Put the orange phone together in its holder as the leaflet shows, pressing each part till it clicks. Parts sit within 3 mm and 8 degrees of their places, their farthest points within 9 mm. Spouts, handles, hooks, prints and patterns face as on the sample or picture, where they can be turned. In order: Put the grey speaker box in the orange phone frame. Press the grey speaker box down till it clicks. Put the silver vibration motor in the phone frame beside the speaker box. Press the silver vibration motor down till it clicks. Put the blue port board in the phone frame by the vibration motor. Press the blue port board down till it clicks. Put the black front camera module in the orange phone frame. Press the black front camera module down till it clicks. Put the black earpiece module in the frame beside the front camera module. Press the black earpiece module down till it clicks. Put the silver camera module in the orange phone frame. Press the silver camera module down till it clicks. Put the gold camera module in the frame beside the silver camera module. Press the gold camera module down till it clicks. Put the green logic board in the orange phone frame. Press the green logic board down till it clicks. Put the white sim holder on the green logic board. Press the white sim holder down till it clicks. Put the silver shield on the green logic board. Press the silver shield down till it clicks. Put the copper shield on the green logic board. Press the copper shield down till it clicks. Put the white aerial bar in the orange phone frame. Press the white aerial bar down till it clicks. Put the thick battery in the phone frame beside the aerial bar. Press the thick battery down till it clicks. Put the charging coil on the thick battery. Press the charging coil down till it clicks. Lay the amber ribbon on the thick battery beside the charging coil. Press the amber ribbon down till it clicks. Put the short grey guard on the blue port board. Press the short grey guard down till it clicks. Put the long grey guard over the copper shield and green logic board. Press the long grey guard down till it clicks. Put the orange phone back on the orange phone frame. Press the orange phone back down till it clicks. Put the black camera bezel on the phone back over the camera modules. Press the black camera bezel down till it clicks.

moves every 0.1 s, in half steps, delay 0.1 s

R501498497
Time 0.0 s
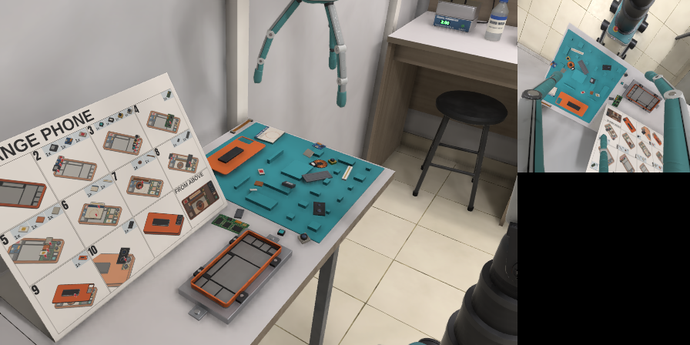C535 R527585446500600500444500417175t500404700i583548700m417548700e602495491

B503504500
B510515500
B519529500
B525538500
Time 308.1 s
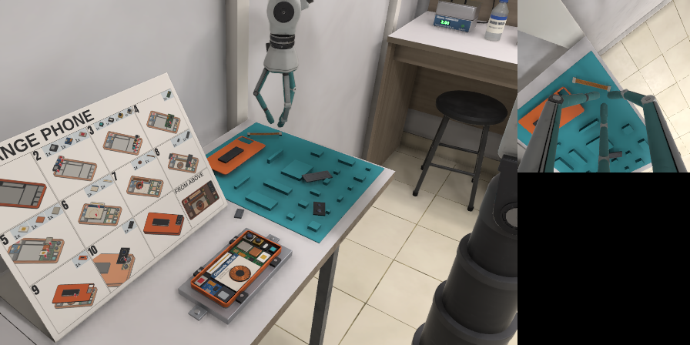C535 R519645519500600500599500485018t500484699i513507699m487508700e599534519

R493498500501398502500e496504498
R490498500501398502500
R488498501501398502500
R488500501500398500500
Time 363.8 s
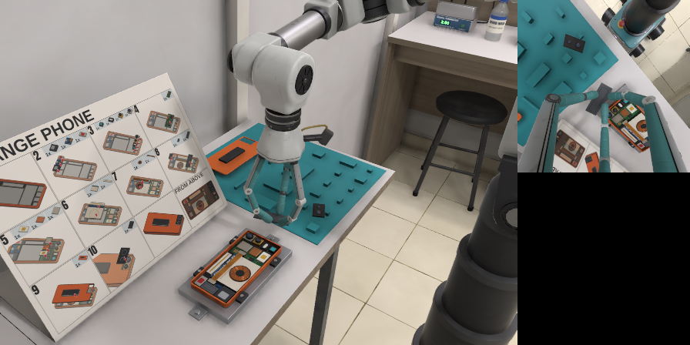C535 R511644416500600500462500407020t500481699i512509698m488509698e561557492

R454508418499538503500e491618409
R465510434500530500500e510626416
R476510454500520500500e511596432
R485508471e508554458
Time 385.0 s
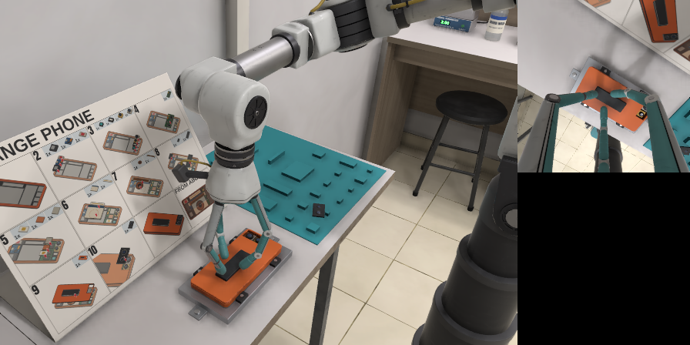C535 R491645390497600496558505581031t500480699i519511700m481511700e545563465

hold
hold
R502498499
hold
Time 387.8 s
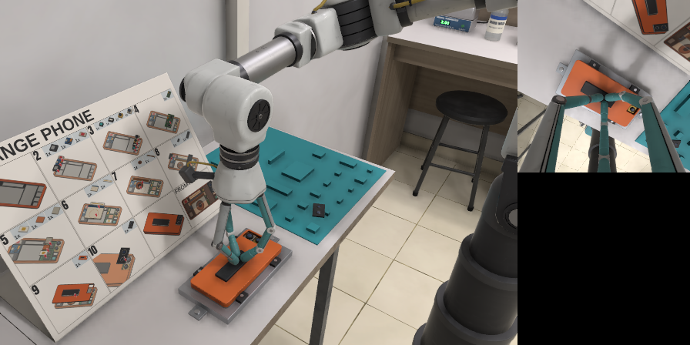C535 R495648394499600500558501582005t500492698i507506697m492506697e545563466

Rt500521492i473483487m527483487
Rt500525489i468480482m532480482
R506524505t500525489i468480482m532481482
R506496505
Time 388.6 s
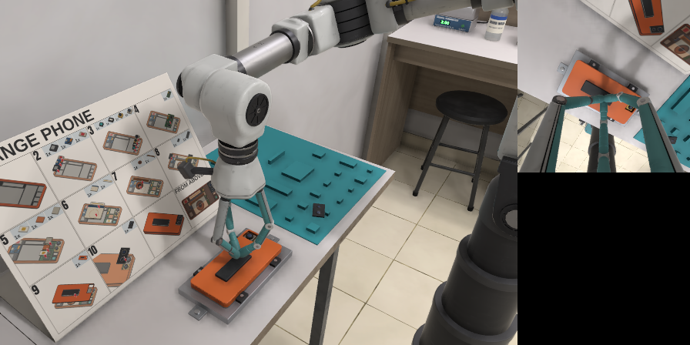C535 R495644395500600500558500581000t500496695i503502696m496502696e545562467

R503480498t500517493i476486487m524486487
Rt500516494i479488489m521488489
Rt500514495i482489491m519490491
Rt500512496i483490492m517491493
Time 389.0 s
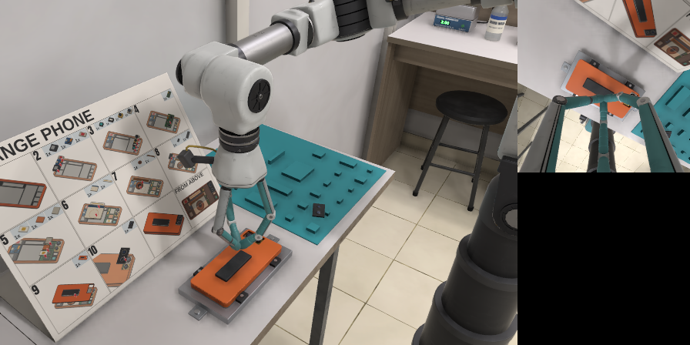C535 R495640395500600500558500581000t500495696i504502697m496502696e545560468

Rt500505499i492495497m508496497
Rt500494502i504502502m496502502
Rt500494503i506503503m494503503
Rt500496502i505503502m495503502
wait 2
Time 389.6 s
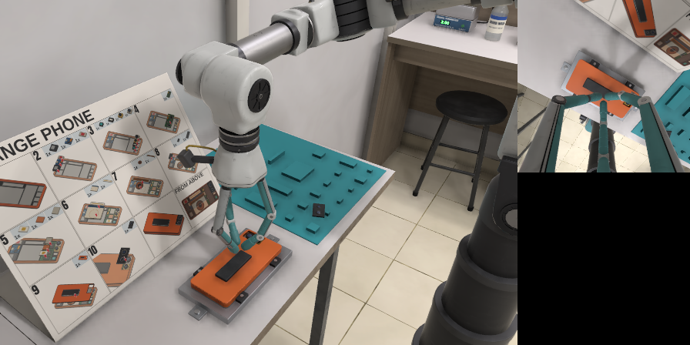C535 R495640395500600500558500581008t500489700i509505699m491505699e545560468

hold
Ri499500500m501500500
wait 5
R512496511500486500500t500495500i505503500m495503500
R528496527500470500500t500489500i510506500m490506500
R544496547500446500500t500488500i511506500m490506500
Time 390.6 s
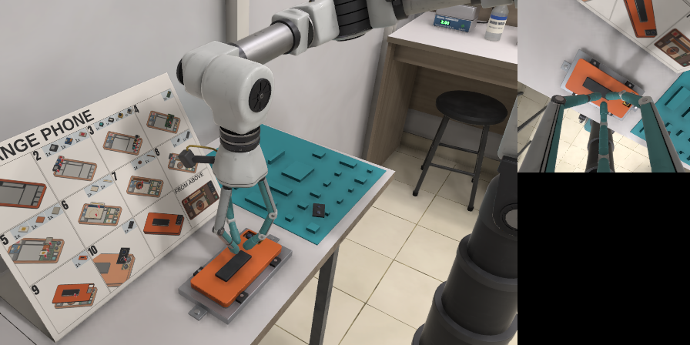C535 R496640396500600500555500583014t500486700i511507700m488507699e545559469

R556498561500428500500
R562502566500414500500
R565504567500408500500
R564504565502406499500
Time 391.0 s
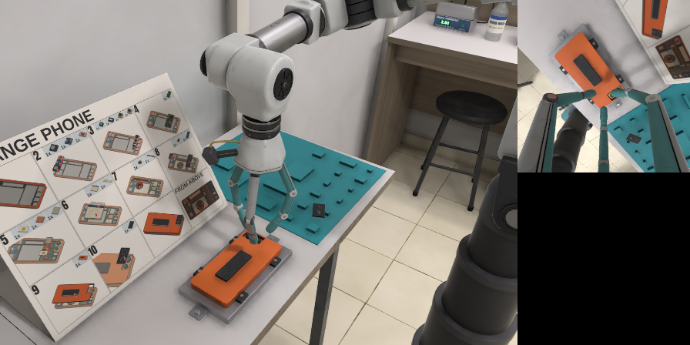C535 R504640405499600500518500598034t500476700i520512700m480512699e550557479

R562504566502406499500
R561506565501404497500
R562508566501404497500
R562508566501404497500
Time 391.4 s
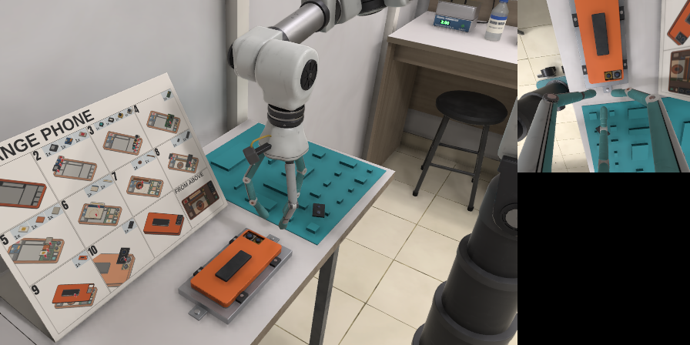C535 R514641417499600500466500594034t500476700i521512700m480512699e558553491

R562510566500406500500
R562510566500406500500
R564512565500406500500
R563514564502408499500
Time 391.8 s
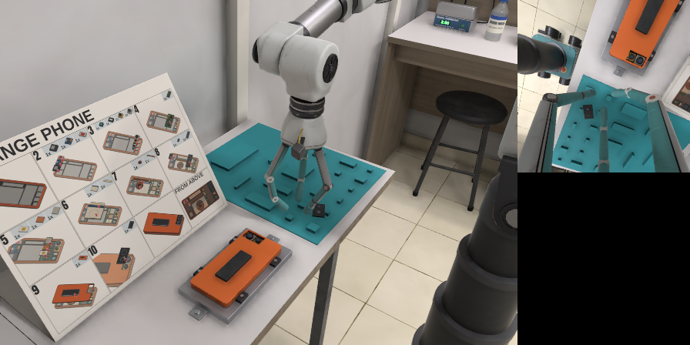C535 R525643428499600500423500564034t500476700i521512700m480512699e568549501

R559516561502416499500
R549518551502434499500
R539518539501454497500
R523512523502474499500
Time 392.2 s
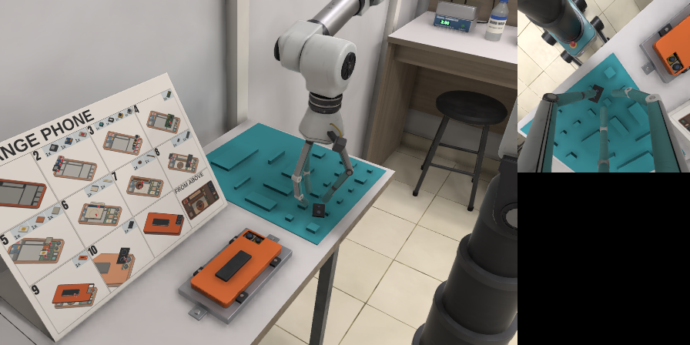C535 R533645437499600500404499528034t500476700i521512700m480512699e578546509

hold
R504500502500496500500
hold
hold
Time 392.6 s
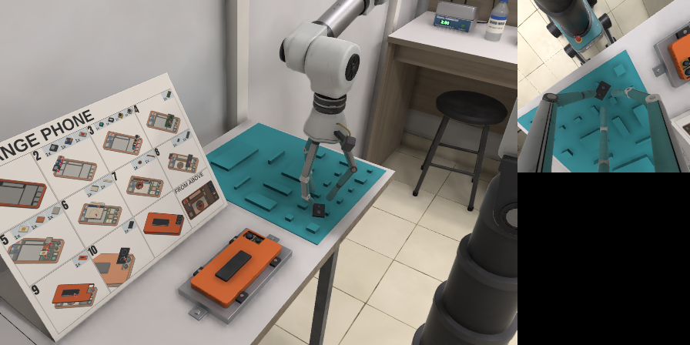C535 R536647440500600500401500517034t500476700i521512700m480512699e581545510

hold
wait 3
R501516497
R501534497
R501540497
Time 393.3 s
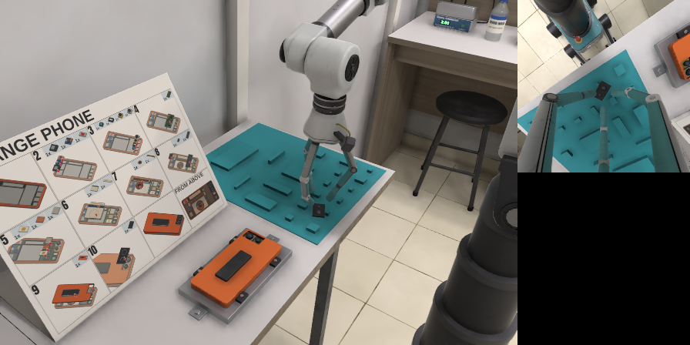C535 R536648440500600500401500517034t500476700i521512700m480512699e581546510

R499534498
R501522497
R501514497
hold
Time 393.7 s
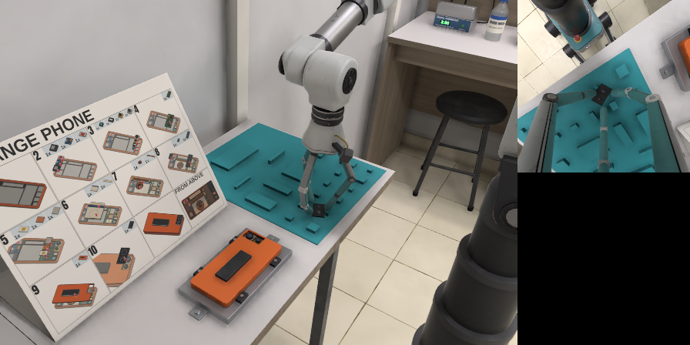C535 R536654440500600500401500517034t500476700i521512700m480512699e581549509

hold
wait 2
Rt500505500i495497500m504498500
hold
Rt500505500m504498500
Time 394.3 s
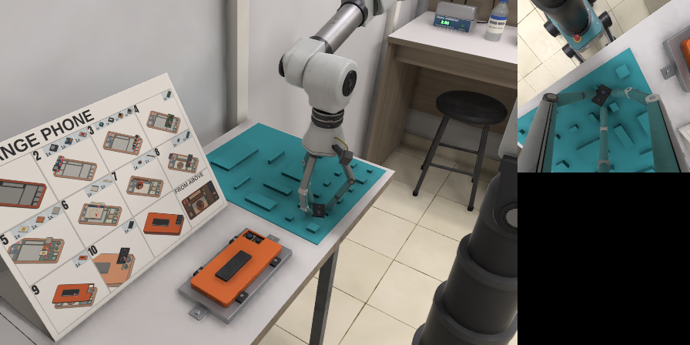C535 R536655440500600500401500517033t500477700i520511700m481511699e581549509

Rt500503499i497498499
Rt500506498i493495497m506496498
hold
hold
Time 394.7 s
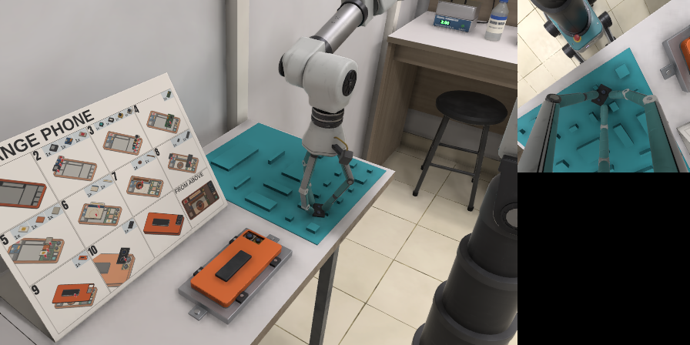C535 R536655440500600500401500517022t500481699i514509699m486510699e581549509

hold
R502496499
R501490497
R501482497
R501472497
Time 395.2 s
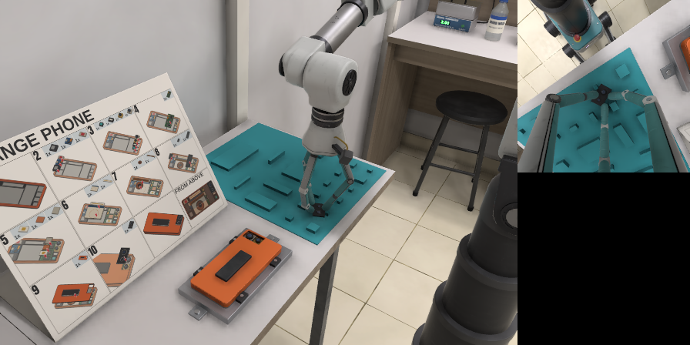C535 R536654440500600500401500517021t500481699i512509698m487510698e581549509

R501464497
R501460497
R501470497
R501482497
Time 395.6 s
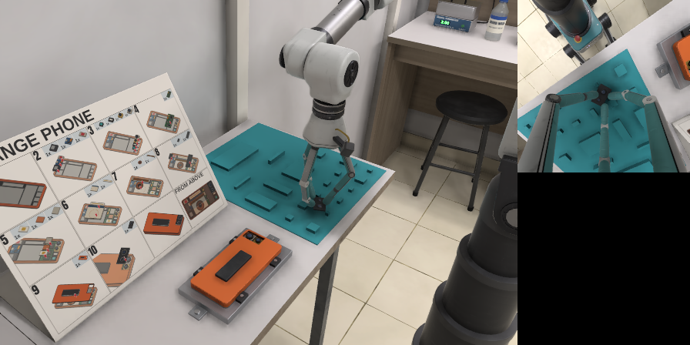C535 R536650440500600500401500517021t500481699i512509698m487510698e581547510

hold
hold
hold
R490490490500512500500
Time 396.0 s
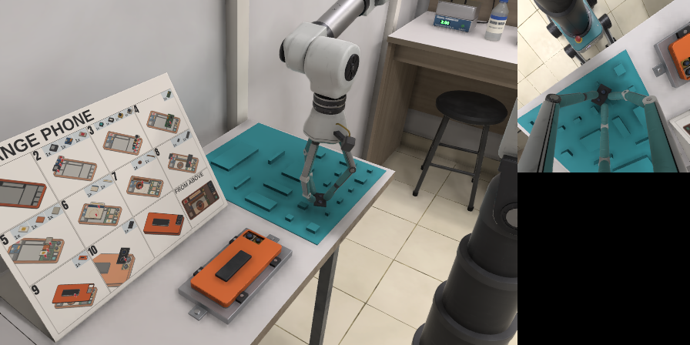C535 R536647440500600500401500517021t500481699i512509698m487510698e581546510

R478484479500530500500
R465480466500554500500
R457482459502574499500
R452486455500586500500
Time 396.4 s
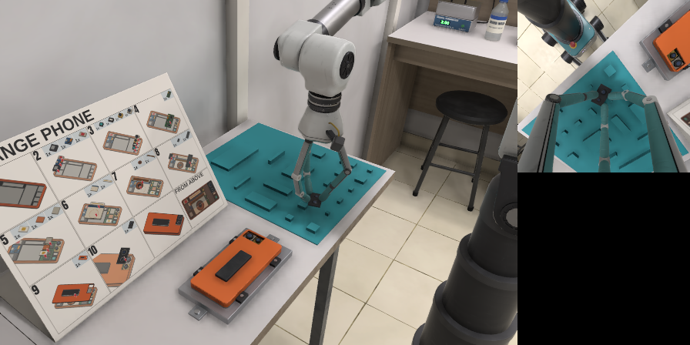C535 R532645437500600500406500535021t500481699i512509698m487510698e579546509

R452490455500592500500
R451492456501594502500
R453494457501596502500
R452496455501596502500
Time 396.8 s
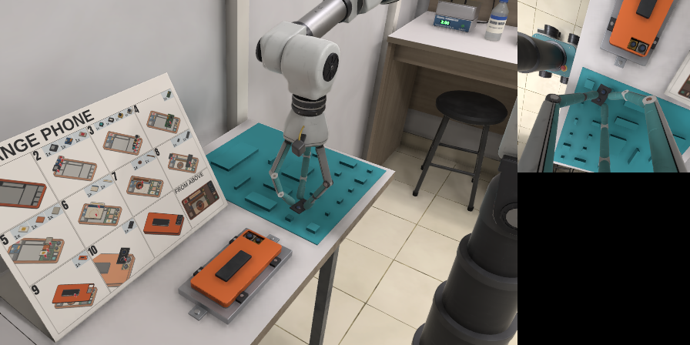C535 R525644431500600500430500572021t500481699i512509698m487510698e572550503

R452496455500596500500
R452498455498596501500
R451498456499596503500e467522462
R452500455501596502500e466520460
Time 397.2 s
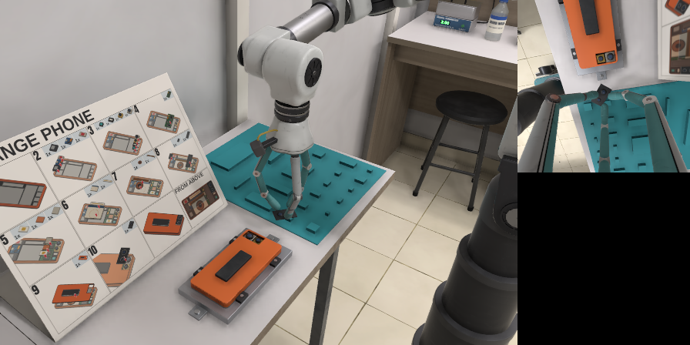C535 R516644424500600500483500599021t500481699i512509698m487510698e565555497

R452500455501594502500
R453502457500590500500
R455502458500584500500
R461504464500568500500
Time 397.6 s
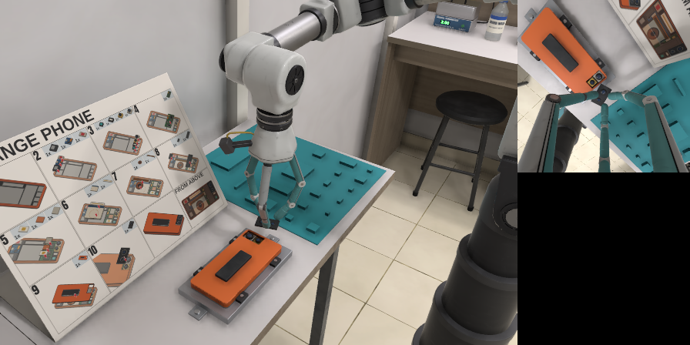C535 R508644417500600500535500594021t500481699i512509698m487510698e559558490

R470506470501550502500
R482504481501530502500
R492502488
hold
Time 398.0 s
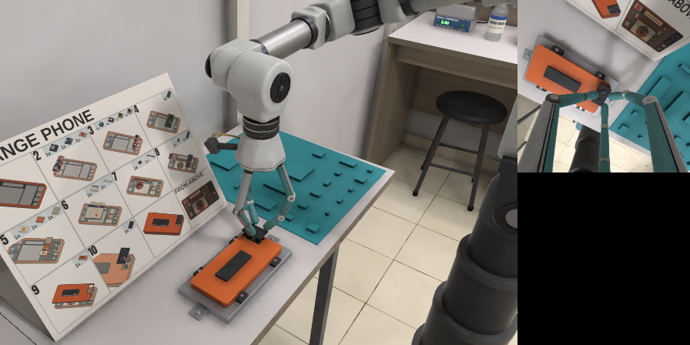C535 R504645413500600500559500581021t500481699i512509698m487510698e555561484

hold
hold
R501508497
R501516497
R501518497
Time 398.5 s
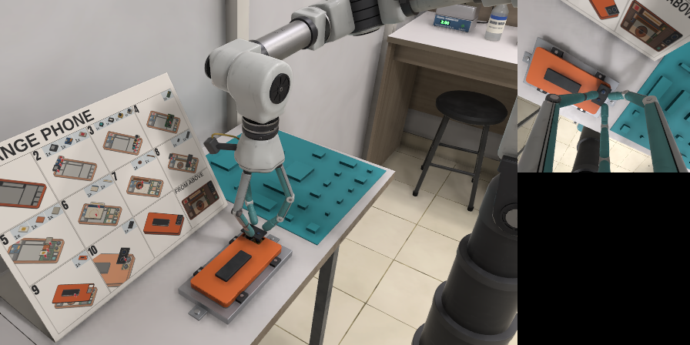C535 R503645413500600500560500580021t500481699i512509698m487510698e555561483

R501512497
hold
hold
hold
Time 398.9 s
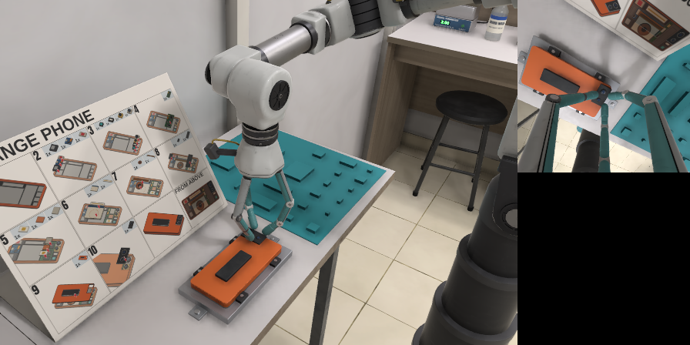C535 R503648412500600500560500580021t500481699i512509698m487510698e556563483

hold
Rt500502500i500498500m500498500
Rt500498500i505500501m495500501
Rt500496500i508502501m493502501
Rt500495500i508503501m492502501
Rt500495501
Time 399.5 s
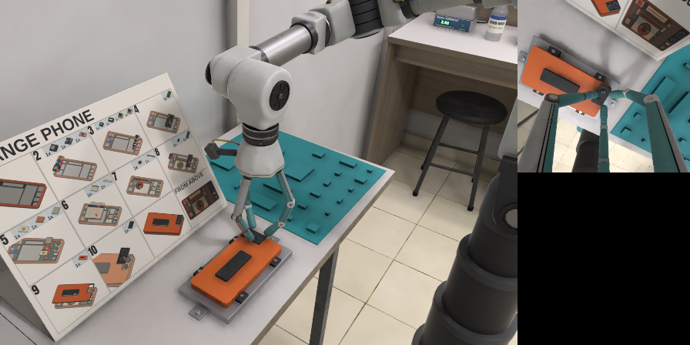C535 R503648413500600500560500580029t500479699i518510699m482510699e556563483

Ri501501500m498501500
R499494498t500500501
R499490498t500501500
R499488498
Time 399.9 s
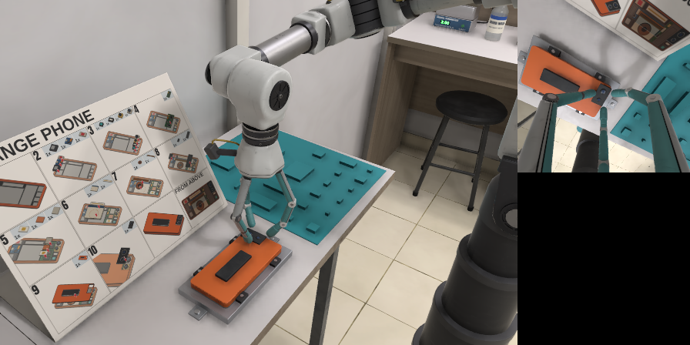C535 R503648413500600500560500580035t500476700i520512699m479512699e556563483

R501488497
hold
hold
hold
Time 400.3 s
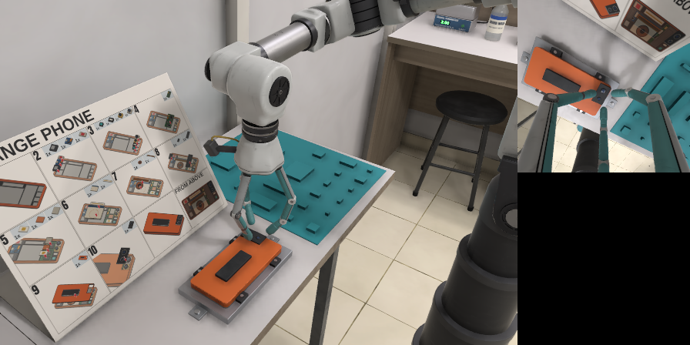C535 R503646413500600500560500580035t500476700i520512699m479512699e555562483

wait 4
Rt500506500i496498500m505497500
R499498496t500512500i491495500m510495500
R497498495t500512500i490494500m510494500
Rt500506500i496498500m504498500
R497498495t500502500i496498500m503498500
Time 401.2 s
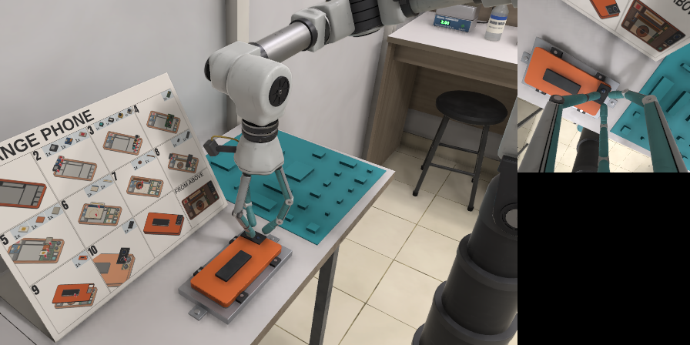C535 R503646412500600500560500580019t500485700i515509699m486508700e555562483

R498498494t500506498i494497498m506496498
R498500494t500501500i499499500m502499500
R498500494t500499500i500500501
R497500495
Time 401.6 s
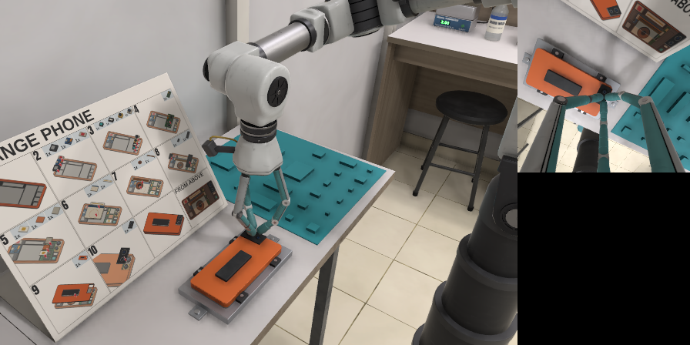C535 R503646412500600500560500580004t500492699i508505698m492504699e555562483

R497500495
R497502495
R499508496
R501518497
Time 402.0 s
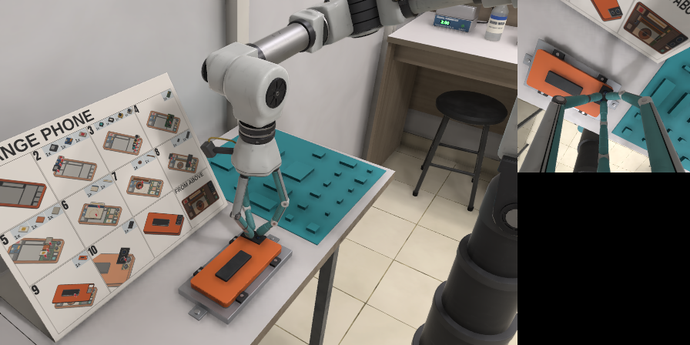C535 R502646411500600500560500580008t500490699i509506700m491505699e554562482

R502528499
R502534499
R502544499499500498500i500499500
R502546499t500502499i496497499m504498499
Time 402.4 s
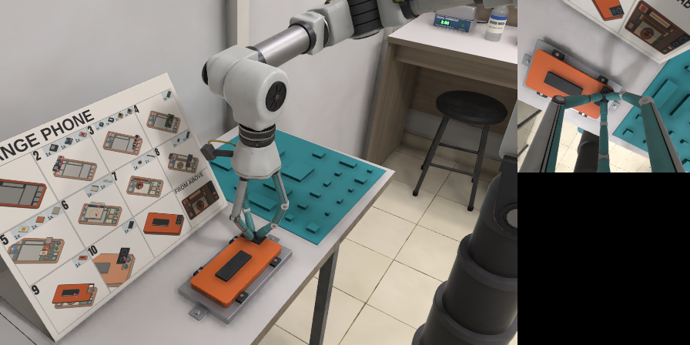C535 R502648411499600500560500580008t500490699i509506699m491506699e554563482

Rt500508497i489492496m511493496
Rt500516494i478486491m522486491
Rt500526489i467479483m533480483
Rt500531486i462477477m537477477
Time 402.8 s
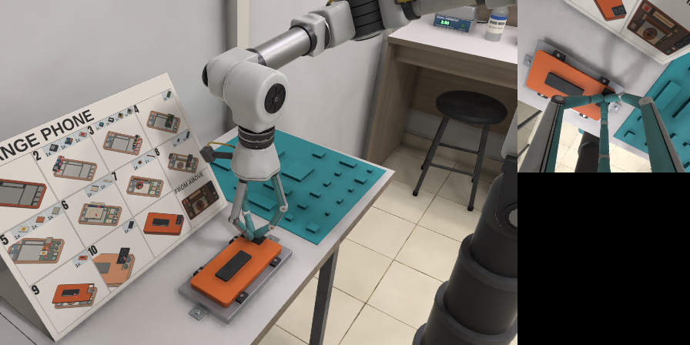C535 R501649410499600499560501580000t500494696i504504696m496504696e554564481

hold
R508522504t500529487i464478478m536479478
R509496506t500528487i464479479m536479479
R508468504
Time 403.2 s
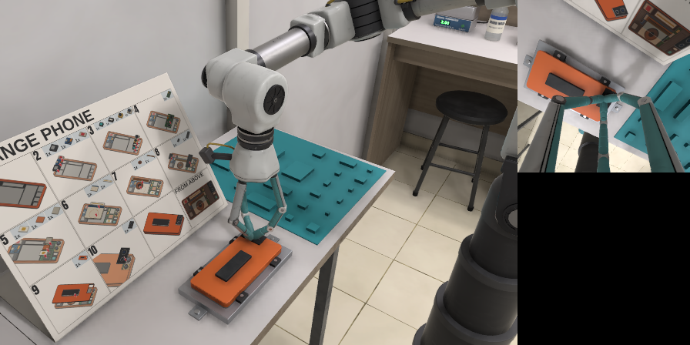C535 R501649410499600499560501580000t500496695i503502695m496501695e554564481

R508442504i465480479
R502434499t500526489i467480480m534481480
R503452498t500523490i470481482m532483482
Rt500522491i472483484m529484484
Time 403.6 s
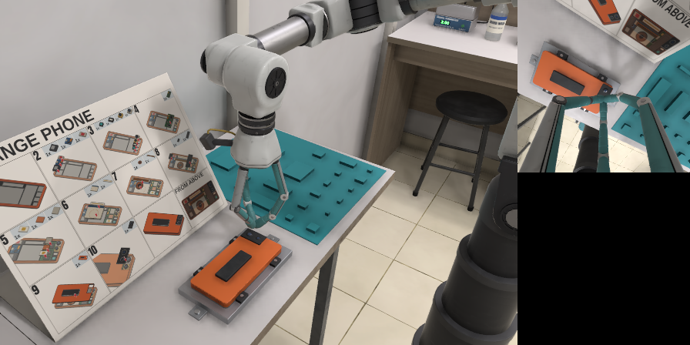C535 R502643411500600500560500580000t500496695i503503696m496502696e554560483

Rt500519492i475485486m526486486
Rt500517493i477486488m524487488
Rt500515494i479487490m522488490
Rt500511496i485490493m516491493
Rt500502500i496496498m505497498
Rt500497502i502500501m498501501
Ri502500501
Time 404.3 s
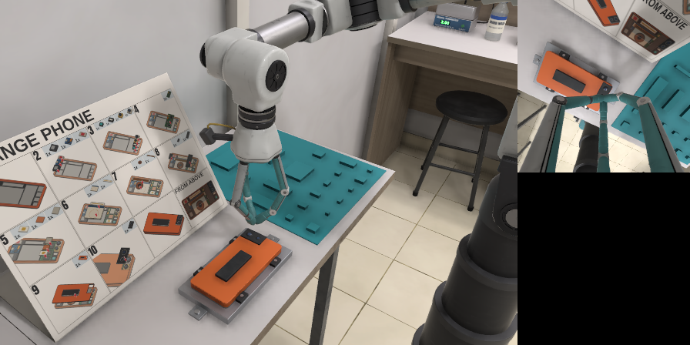C535 R502640411500600500560500580000t500494697i504502697m495502697e554559483

Rt500495502i504502502m497502502
Rt500497501i505502502m496502502
Ri504502501
hold
Ri500501500m500501500
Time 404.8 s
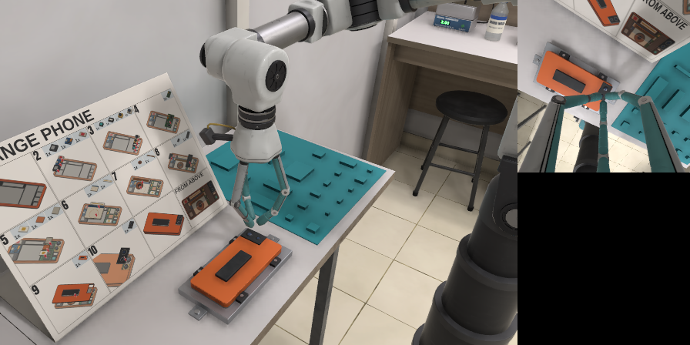C535 R502640411500600500560500580009t500489699i510505699m490505699e554559483

Ri499500500
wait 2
R506484498t500494500i506504500m494503500
R513468498t500488500i511506500m490506500
R527448501t500484500i514509500m486508500
R540436502t500483500i515509500m485509500
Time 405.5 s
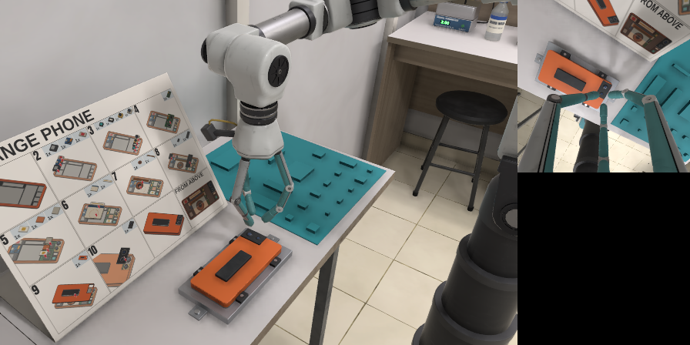C535 R503638411500600500560500580021t500483699i514508699m486508699e554558484

R546428503t500483500i515509500m485509500
R543428502t500487500i512507500m488507500
R534440501
R522454500
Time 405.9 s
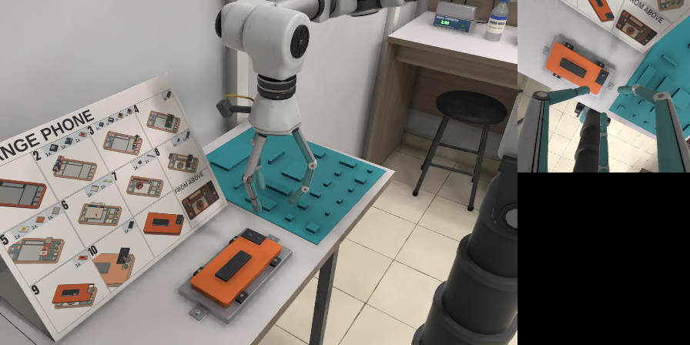C535 R510626412500600500560500580066t500460699i534520699m466519699e556553488

R513472498
hold
hold
hold
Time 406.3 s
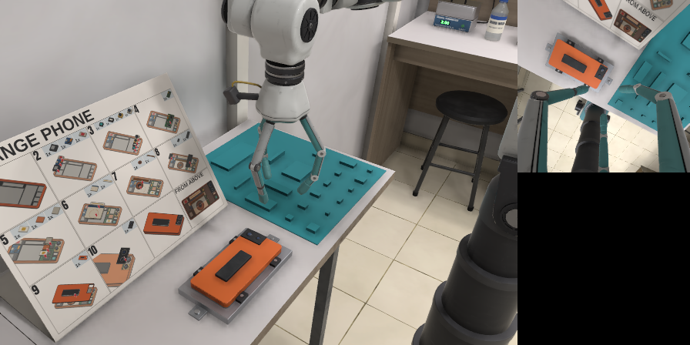C535 R512622412500600500560500580069t500459699i535521699m465520699e556551489

hold
hold
hold
hold
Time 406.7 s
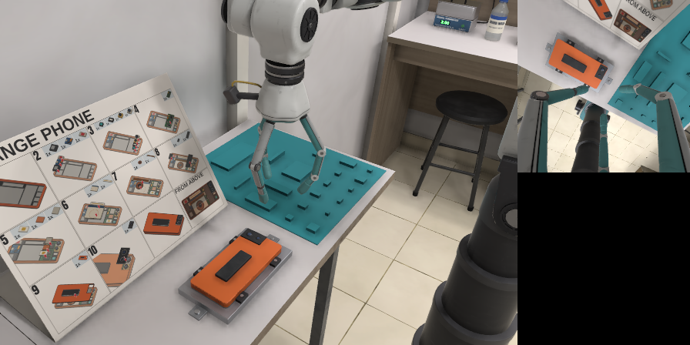C535 R512622412500600500560500580069t500459699i535521699m465520699e556551489

hold
hold
hold
hold
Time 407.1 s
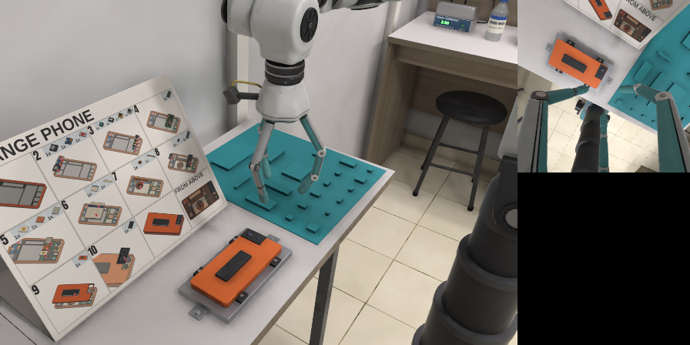C535 R512622412500600500560500580069t500459699i535521699m465520699e556551489

done
